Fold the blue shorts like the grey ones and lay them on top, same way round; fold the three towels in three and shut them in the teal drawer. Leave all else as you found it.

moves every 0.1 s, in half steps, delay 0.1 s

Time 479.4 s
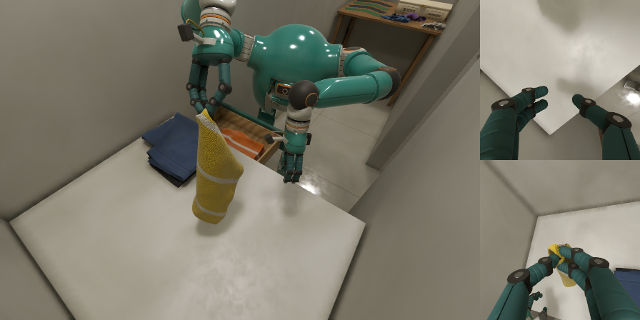C550 R481565342491574433417531546000t500491647i512507648m488502646e466560441 L536630347499596472501528596037t500527645i512474647m488474647e604582395

hold
hold
hold
hold
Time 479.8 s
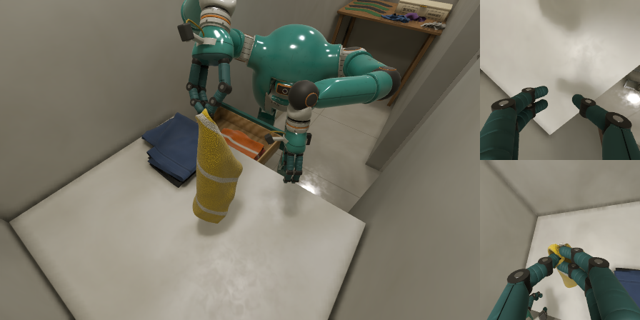C550 R481565342491574433417531546000t500491647i512507648m488502646e466560441 L536630347499596472501528596037t500527645i512474647m488474647e604582395

hold
hold
hold
hold
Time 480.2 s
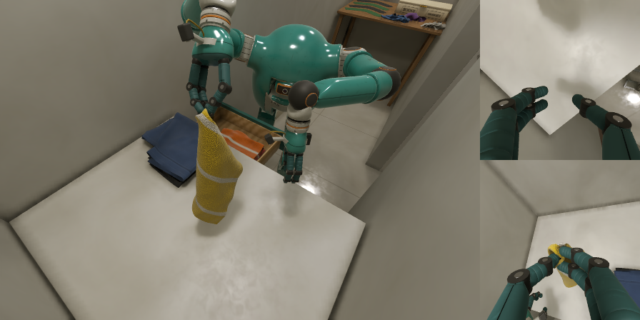C550 R481565342491574433417531546000t500491647i512507648m488502646e466560441 L536630347499596472501528596037t500527645i512474647m488474647e604582395

hold
hold
hold
hold
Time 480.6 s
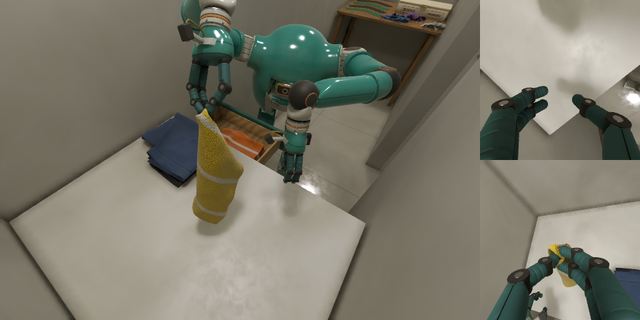C550 R481565342491574433417531546000t500491647i512507648m488502646e466560441 L536630347499596472501528596037t500527645i512474647m488474647e604582395

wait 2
R498500499499504497500 L495498504498498506500
R497500501497510493500 L490494508498496513500
R497500501497512491500 L487494508499494516500
R496500499498512489500 L486494510499494516500
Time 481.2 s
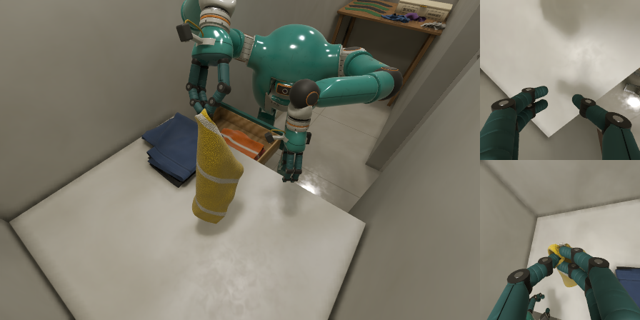C550 R481565342490574433420534549000t500491647i512507648m488502646e466560441 L534629348494596471497528596037t500527645i512474647m488474647e607582395

R496500499498514489500 L486496510499494516500
R497500501498514489500 L486496510498492518500
R497498501498514489500 L486494510499492519500
R496498499496514488500 L485492511498492521500
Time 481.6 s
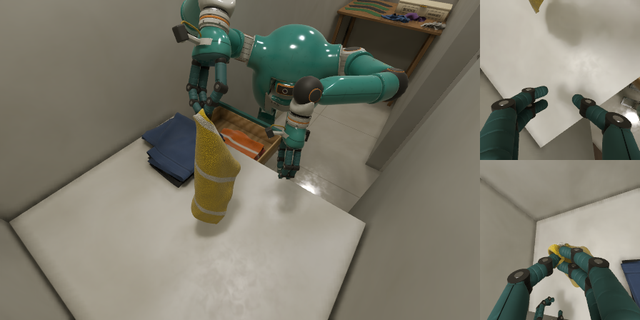C550 R480565342489574433429541557000t500491647i512507648m488502646e466560441 L531628350483594469488529595037t500527645i512474647m488474647e611583394

R496498499496514488500 L484492513496492519500
R494500501497516486500 L483492510498492521500
R496500499497516486500 L482494512498494521500
R496500499497516486500 L485494511498492521500
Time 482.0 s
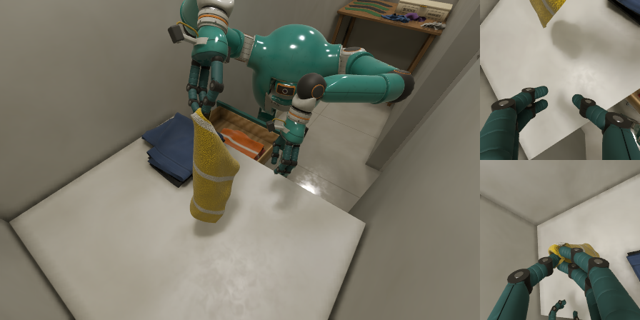C550 R479565342489573433441549564000t500492647i512506648m488502646e465560441 L527626353471590466478528593037t500527645i512474647m488474647e616584394

R497500501497516486500 L482494512497492522500
R496498499496518488500 L482494512497492522500
R496498499496518488500 L484494513497492522500
R496498499496516485500 L481492514497492522500
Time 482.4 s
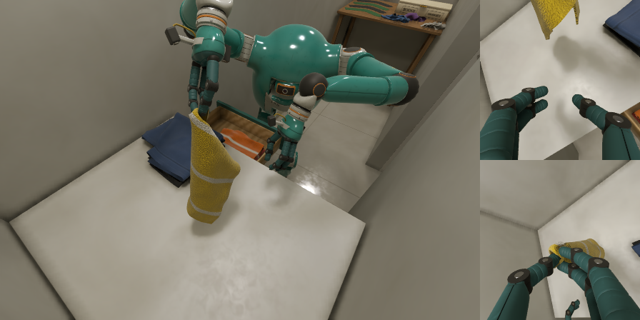C550 R478565341487573433455556569000t500492647i512506648m488502646e465560441 L523624356459583462468526591037t500527645i512474647m488474647e620586393

R494500501496516485500 L481494514497492522500
R494500501497518486500 L482494512497492522500
R496500499497518486500 L482494512497492522500
R496498499497516486500 L482494512498492521500
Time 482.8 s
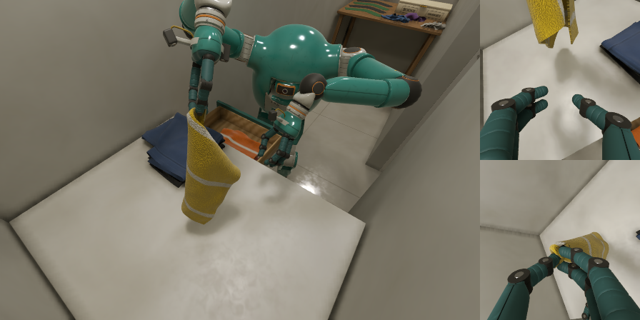C550 R477565342487573433471562573000t500492647i512506648m488502646e465560441 L518623358448574457458522588037t500527645i512474647m488474647e623589393

R496500499497516486500 L482494512498492521500
R496500499496516488500 L481494514497492522500
R496500499496516488500 L482496512497492522500
R496500499497516486500 L482494512498492521500
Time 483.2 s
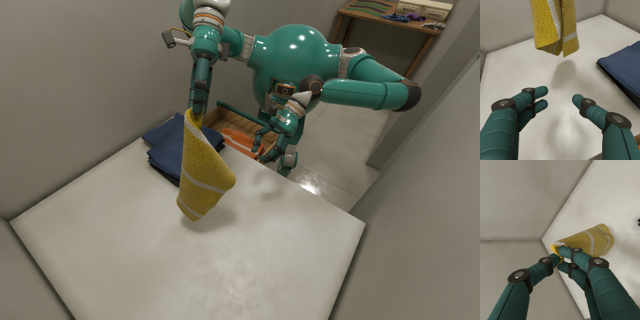C550 R476565341486573433486565574000t500492647i512506648m488502646e465561441 L514621361440564452449516585037t500527645i512474647m488474647e624592393

R497498501497516486500 L482494512498492521500
R497498501496516488500 L483496510496492519500
R496498499496514488500 L485496511496494519500
R494500501496514488500 L485496511498494518500
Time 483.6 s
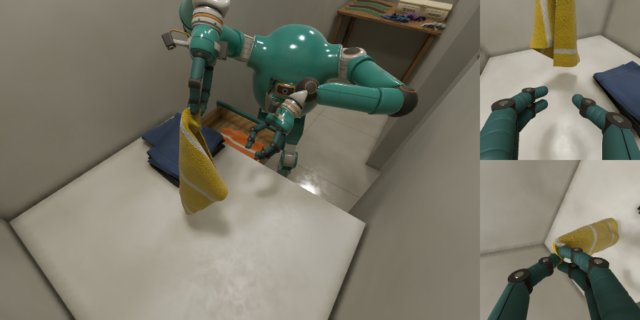C550 R475564341485573433502568574000t500492647i512506648m488502646e466561441 L510620364434553447442509581037t500527645i512474647m488474647e623597392

R496500499497514491500 L484496509499492516500
R496500499497512491500 L484496509499492516500
R497500501498512489500 L486496510497494515500
R497500501498510492500 L490498508497496515500
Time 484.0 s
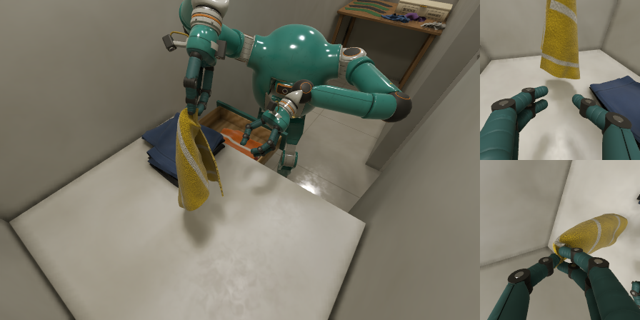C550 R474564341484573433515568571000t500492647i512506648m488502646e465561441 L506618366430544443437502578037t500527645i512474647m488474647e621602392

R500498500498506496500 L494498505
hold
hold
L498500499500498500500
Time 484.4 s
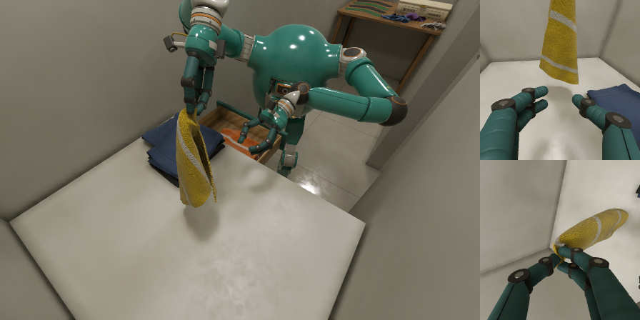C550 R474564341484573433520568570000t500492647i512506648m488502646e465561441 L505618367429539442436500577037t500527645i512474647m488474647e621604392

hold
L500500500
hold
hold
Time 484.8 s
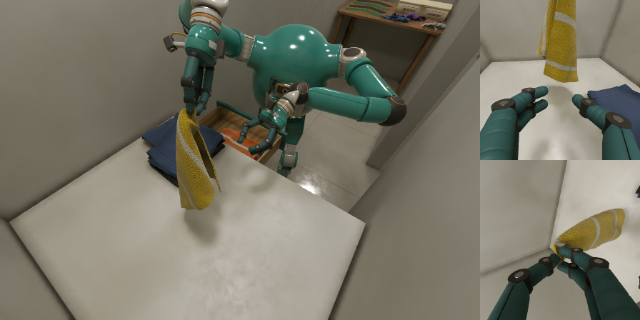C550 R474564341484573433520568570000t500492647i512506648m488502646e465561441 L505618366429539441436500577037t500527645i512474647m488474647e620604391

hold
hold
hold
hold
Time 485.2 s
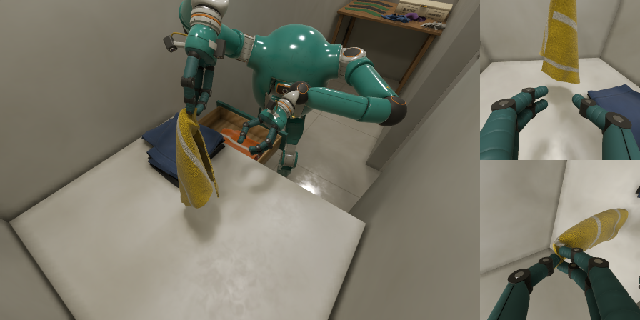C550 R474564341484573433520568570000t500492647i512506648m488502646e465561441 L505618366429539441436500577037t500527645i512474647m488474647e620604391

hold
hold
hold
hold
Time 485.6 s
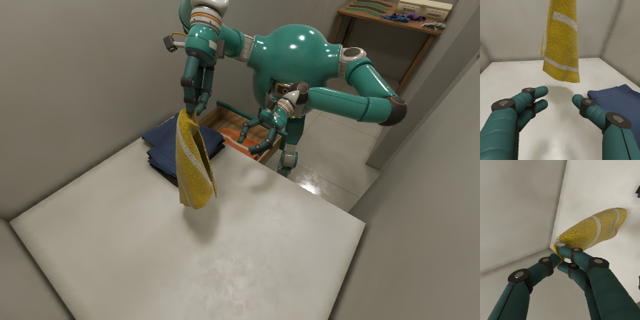C550 R474564341484573433520568570000t500492647i512506648m488502646e465561441 L505618366429539441436500577037t500527645i512474647m488474647e620604391

hold
hold
hold
hold
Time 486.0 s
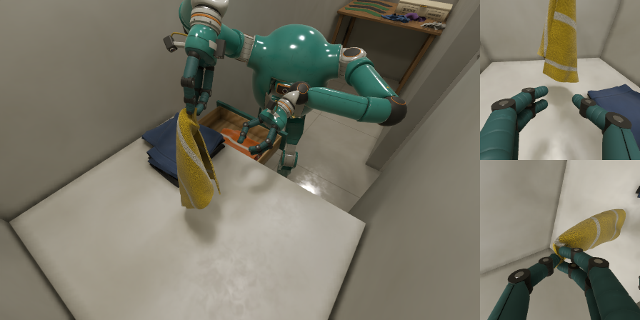C550 R474564341484573433520568570000t500492647i512506648m488502646e465561441 L505618366429539441436500577037t500527645i512474647m488474647e620604392

hold
hold
hold
hold
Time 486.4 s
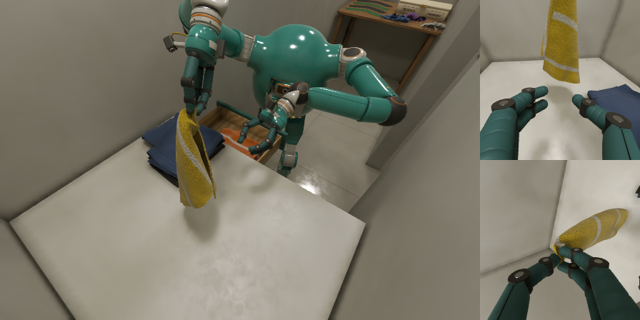C550 R474564341484573433520568570000t500492647i512506648m488502646e465561441 L505618366429539441436500577037t500527645i512474647m488474647e620604391

hold
hold
hold
hold
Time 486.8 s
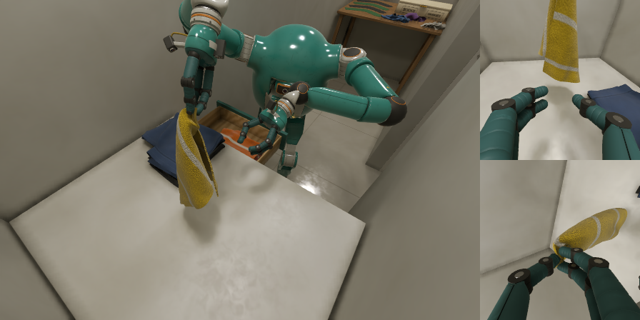C550 R474564341484573433520568570000t500492647i512506648m488502646e465561441 L505618366429539441436500577037t500527645i512474647m488474647e620604391

hold
hold
hold
hold
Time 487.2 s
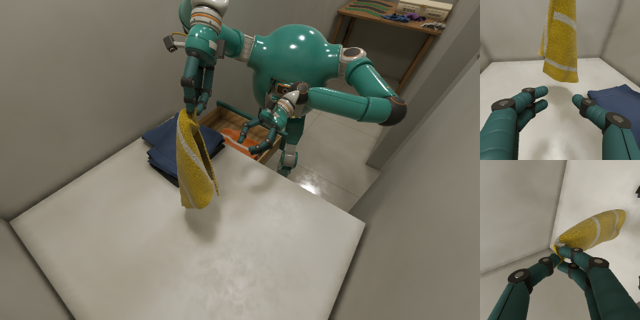C550 R474564341484573433520568570000t500492647i512506648m488502646e465561441 L505618366429539441436500577037t500527645i512474647m488474647e620604391

hold
hold
hold
hold
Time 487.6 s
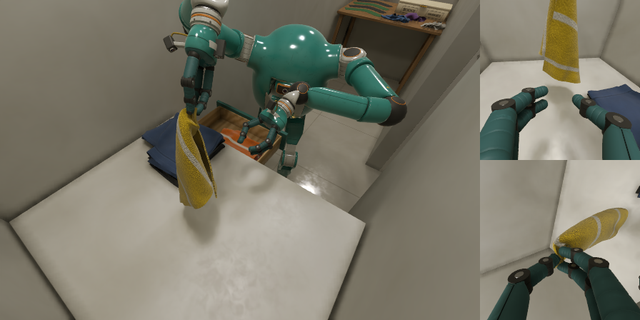C550 R474564341484573433520568570000t500492647i512506648m488502646e465561441 L505618366429539441436500577037t500527645i512474647m488474647e620604391

hold
hold
hold
hold
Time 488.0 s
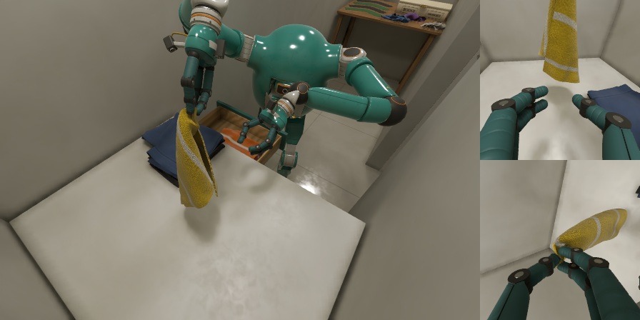C550 R474564341484573433520568570000t500492647i512506648m488502646e465561441 L505618366429539441436500577037t500527645i512474647m488474647e620604391

hold
hold
hold
hold
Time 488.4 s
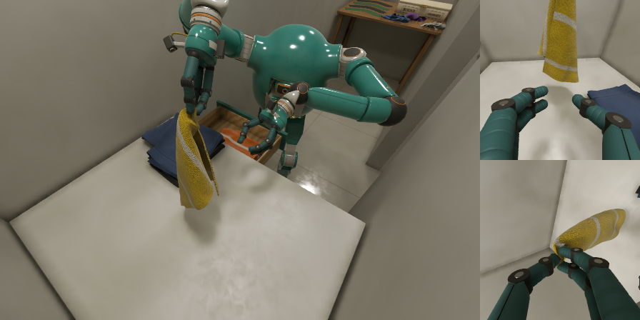C550 R474564341484573433520568570000t500492647i512506648m488502646e465561441 L505618366429539441436500577037t500527645i512474647m488474647e620604391

hold
hold
hold
hold
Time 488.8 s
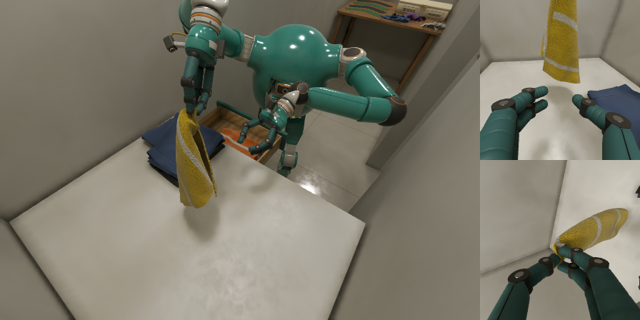C550 R474564341484573433520568570000t500492647i512506648m488502646e465561441 L505618366429539441436500577037t500527645i512474647m488474647e620604391

hold
hold
hold
hold
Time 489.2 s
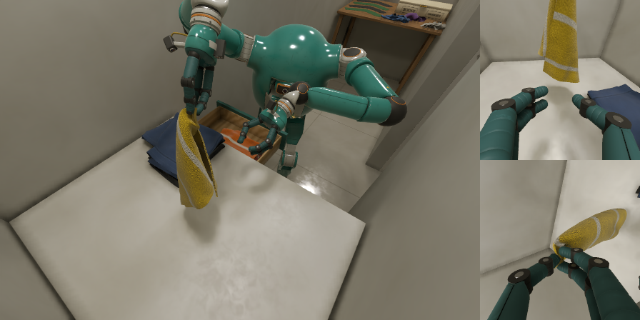C550 R474564341484573433520568570000t500492647i512506648m488502646e465561441 L505618366429539441436500577037t500527645i512474647m488474647e620604391

hold
hold
hold
hold
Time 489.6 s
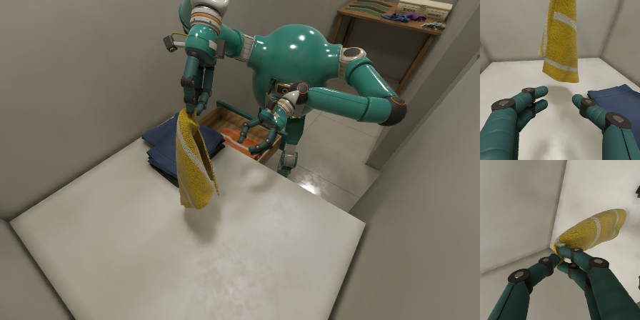C550 R474564341484573433520568570000t500492647i512506648m488502646e465561441 L505618366429539441436500577037t500527645i512474647m488474647e620604391

hold
hold
hold
hold
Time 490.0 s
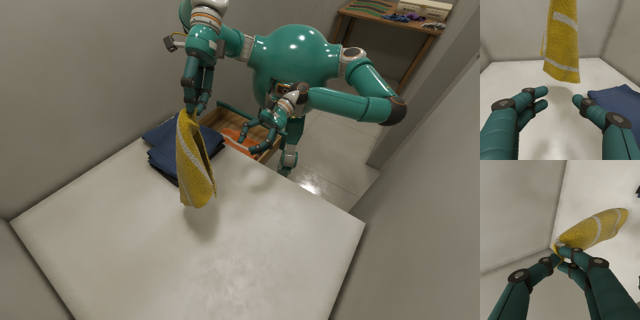C550 R474564341484573433520568570000t500492647i512506648m488502646e465561441 L505618366429539441436500577037t500527645i512474647m488474647e620604391

hold
hold
hold
hold
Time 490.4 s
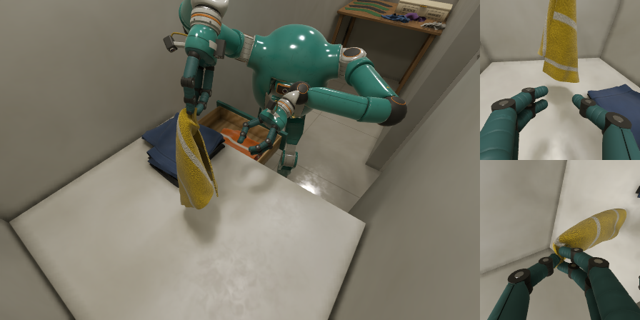C550 R474564341484573433520568570000t500492647i512506648m488502646e465561441 L505618366429539441436500577037t500527645i512474647m488474647e620604391

hold
hold
hold
hold
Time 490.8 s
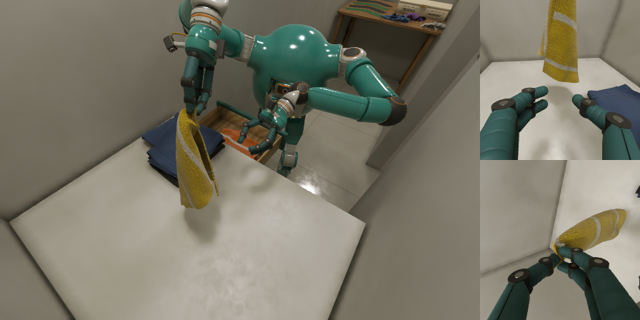C550 R474564341484573433520568570000t500492647i512506648m488502646e465561441 L505618366429539441436500577037t500527645i512474647m488474647e620604391

hold
hold
hold
hold
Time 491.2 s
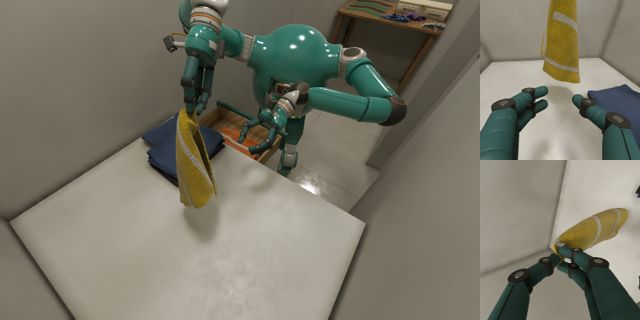C550 R474564341484573433520568570000t500492647i512506648m488502646e465561441 L505618366429539441436500577037t500527645i512474647m488474647e620604391

hold
hold
hold
hold
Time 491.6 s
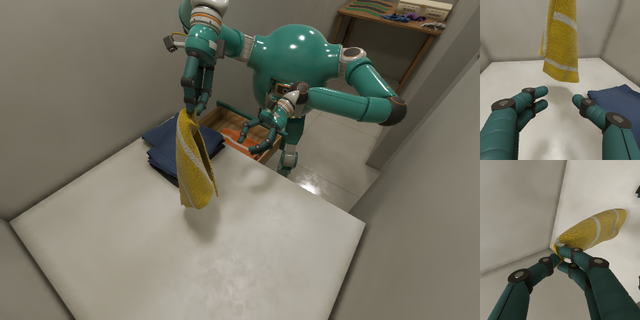C550 R474564341484573433520568570000t500492647i512506648m488502646e465561441 L505618366429539441436500577037t500527645i512474647m488474647e620604391

hold
hold
R498500499502496504500
R497500501503490509500 L500502500500502500500
R500500500504486512500
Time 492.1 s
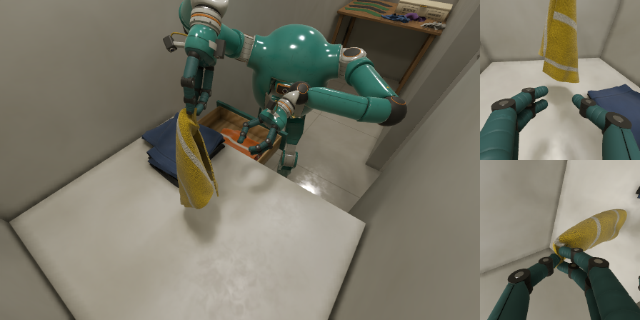C550 R473564341484573434517568571000t500492647i512506648m488502646e466561440 L505618367429539441436500577037t500527645i512474647m488474647e621604392

R500500500504486512500 L500502500
R500500500504486512500 L500502500
R499500502504486512500 L500504500499502502500
R499498502504486512500
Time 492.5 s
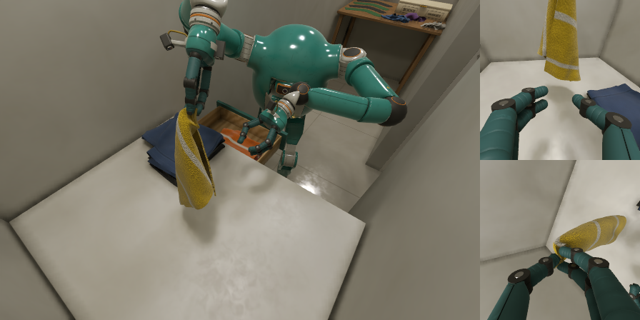C550 R473564341484573434502567574000t500492647i512507648m488502646e466561441 L505618366429539442437500577037t500527645i512474647m488474647e621605392

R499498502504486512500
R499500502503484514500 L498502499
R497500501504484515500 L498504499500502500500
R498500499504484515500
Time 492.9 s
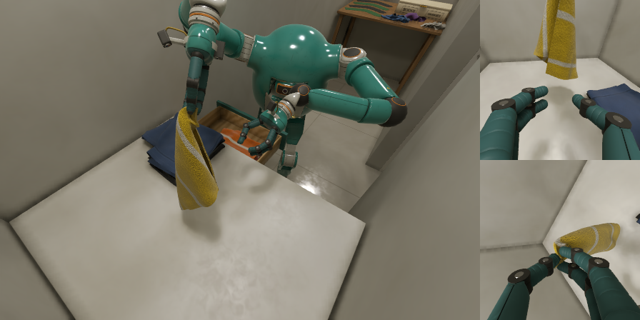C550 R473564342484574434485564575000t500492647i512507648m488502646e465560441 L505619366428538443438500578037t500527645i512474647m488474647e621605392

R500500500504484515500 L501502498
R499500502504484515500 L500502500
R499500502504482515500 L500502500500502500500
R499500502504482515500 L500504500
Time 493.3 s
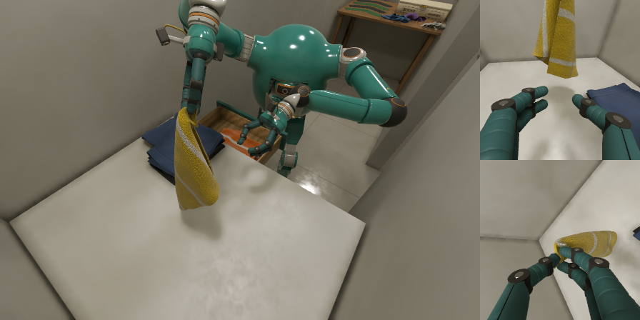C550 R473564342484574434470560574000t500492647i512507648m488502646e465560441 L505619366427538443438500578037t500527645i512474647m488474647e622606392

R500500500504482515500 Le503496499
R500500500504482515500e502494501 L498502499
R499500502506482516500 L497502501499502502500
R496498502505482518500 L499502502
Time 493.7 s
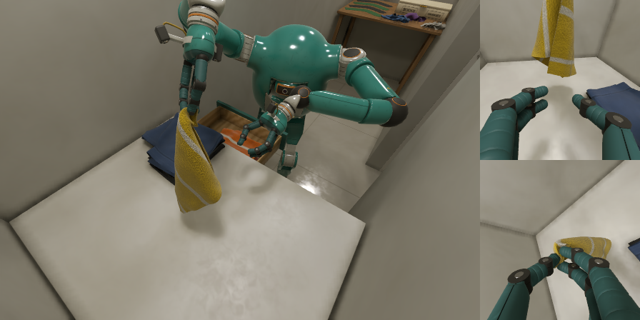C550 R473564342485574434453553571000t500492647i512507648m488502646e466560441 L505620366427538443439500579037t500527645i512474647m488474647e622605392

R497500501505482518500 L500504500
R498498499504482515500 L500502500500502500500
R500498500504480515500 L500504500
R501500503505480518500
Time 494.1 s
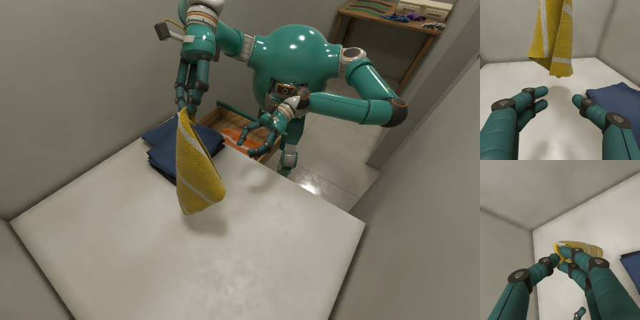C550 R472564342485574435437544564000t500492647i512508648m488502646e466560441 L505621366426538444440500580037t500527645i512474647m488474647e622606392

R499500502505482518500 L498502499500502500500
R497500501506482516500 L498502499
R499500502504480515500 L501504498
R499500502503480517500 L500504500497502501500
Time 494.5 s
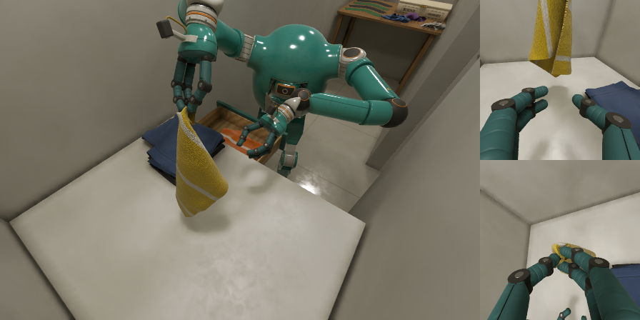C550 R472564342485575435423532555000t500492647i512508648m488502646e465559441 L504621366425538445441500580037t500527645i512474647m488474647e623606392

R497500501503480517500
R497500501504480515500 L498502499500502500500
R499500502506482516500
R499500502506482516500 L500502500500502500500
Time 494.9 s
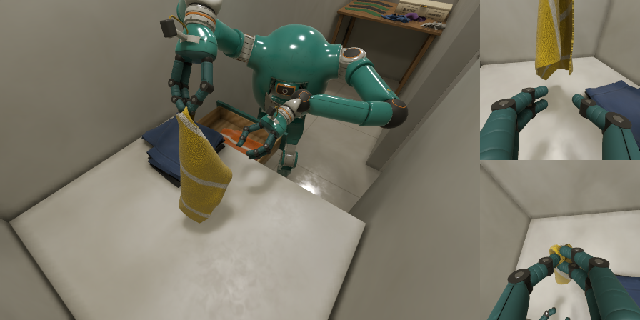C550 R472564343486575435412521543000t500492647i512508648m488502646e465560442 L504622366425537446442500581037t500527645i512474647m488474647e623607392

R500498500504480515500 L500502500
R497498501503480517500 L500504500500502500500
R497500501503482517500 L498504499
R499500502504482515500
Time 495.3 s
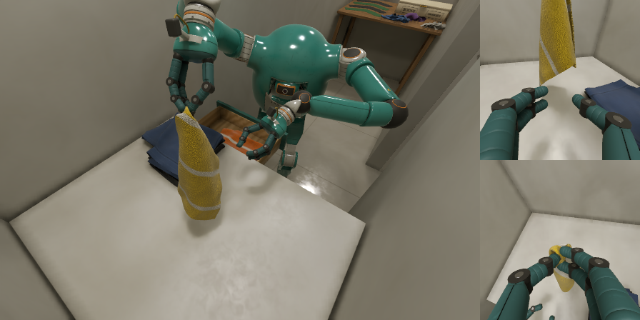C550 R471564343486575435405508530000t500492647i512508648m488502646e465559442 L504623366424537447443500582037t500527645i512474647m488474647e623607392

R499500502504482515500 L500502500499502502500
R499500502504482515500 L500504500
R500500500503482514500 L499504497500502500500
R498500499504484512500
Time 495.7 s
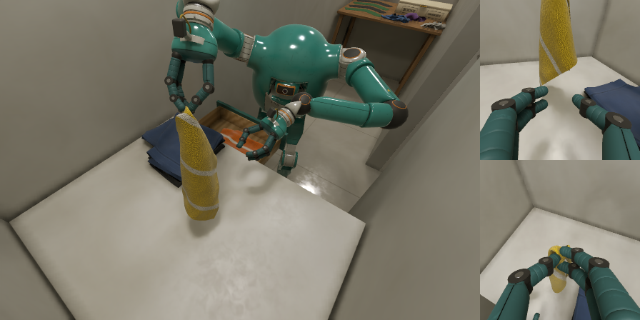C550 R471564343487575435401496516000t500492647i512508648m488502646e464560442 L504623366423536448444500583037t500527645i512474647m488474647e624608392

R497500501505484513500 L500502500
R499500502504484515500 L500502500500502500500
R499500502503484514500 L500502500
R499498502502484511500 L498502499
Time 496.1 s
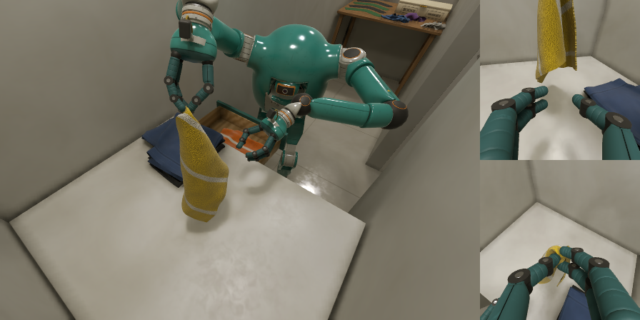C550 R471564343487575436401486504000t500492647i512508648m488502646e465559442 L504624366422536448445500583037t500527645i512474647m488474647e624608392

R500500500502486511500 L498504499499502502500
R500500500504486512500
R500500500504486512500
R500498500502486511500 L500500500
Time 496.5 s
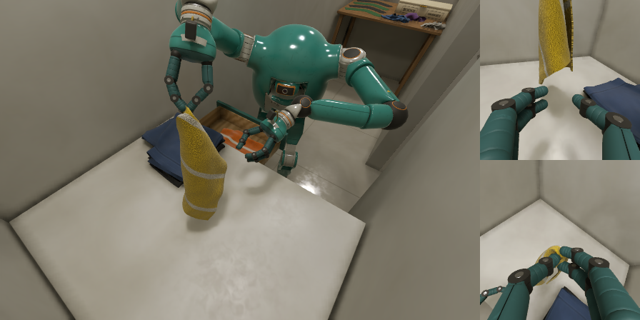C550 R471564343487576436403477492000t500492647i512508648m488502646e465559442 L504624365422536449446500584037t500527645i512474647m488474647e624609392

R497500501503488509500 L500502500500502500500
hold
R500500500501498503500
hold
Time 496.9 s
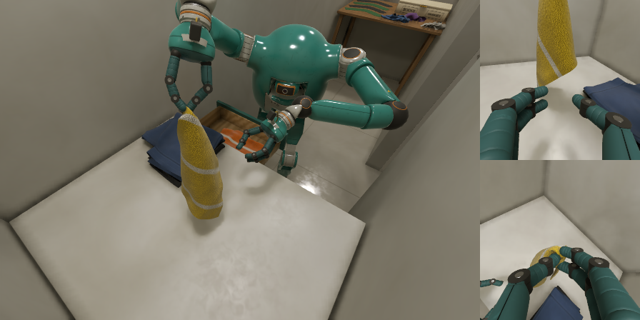C550 R470564343488576436405472485000t500492647i512508648m488502646e465559442 L504624365421536450446500584037t500527645i512474647m488474647e625609392

hold
hold
hold
hold
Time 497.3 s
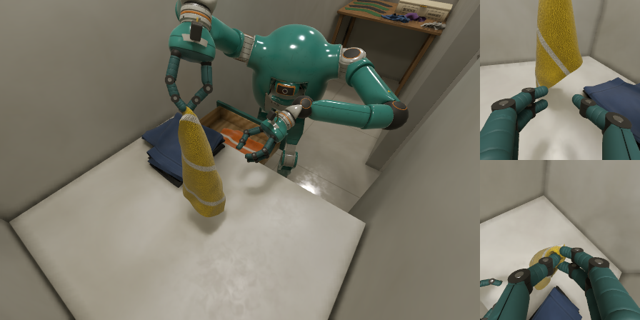C550 R470564343487576436405471485000t500492647i512508648m488502646e465559442 L504624365421536450446500584037t500527645i512474647m488474647e625609392

hold
hold
hold
hold
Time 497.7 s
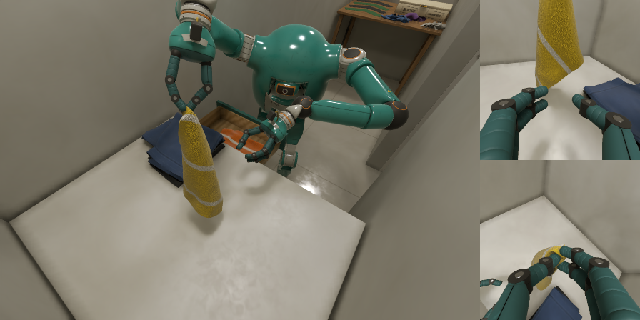C550 R470564343487576436405471485000t500492647i512508648m488502646e465559442 L504624365421536450446500584037t500527645i512474647m488474647e625609392

hold
hold
hold
hold
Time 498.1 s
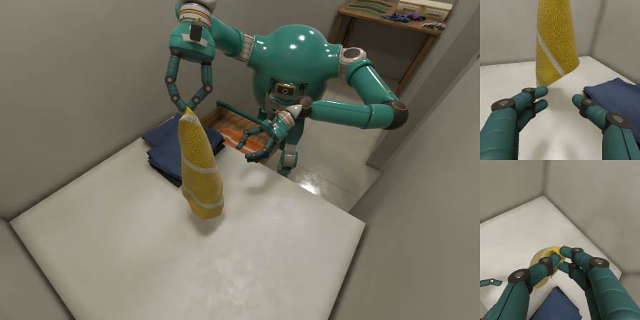C550 R470564343487576436405471485000t500492647i512508648m488502646e465559442 L504624365421536450446500584037t500527645i512474647m488474647e625609392

hold
hold
hold
hold
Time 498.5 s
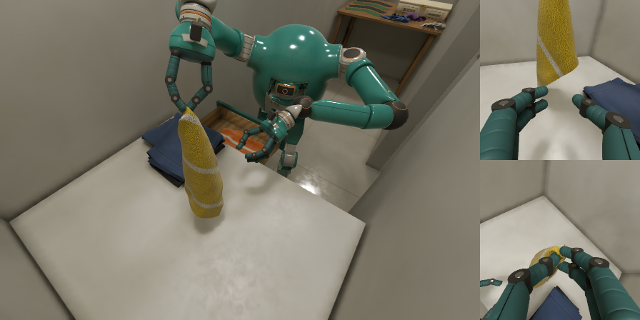C550 R470564343487576436405471485000t500492647i512508648m488502646e465559442 L504624365421536450446500584037t500527645i512474647m488474647e625609392

hold
hold
hold
hold
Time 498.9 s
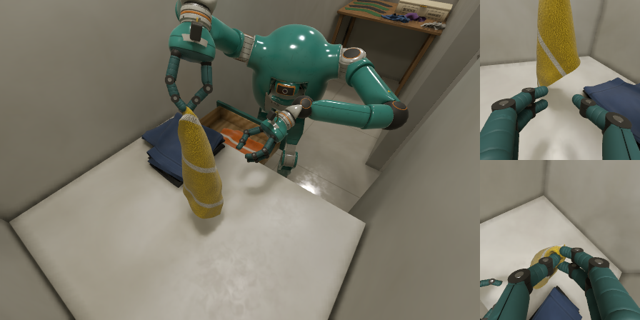C550 R470564343487576436405471485000t500492647i512508648m488502646e465559442 L504624365421536450446500584037t500527645i512474647m488474647e625609392

hold
hold
hold
hold
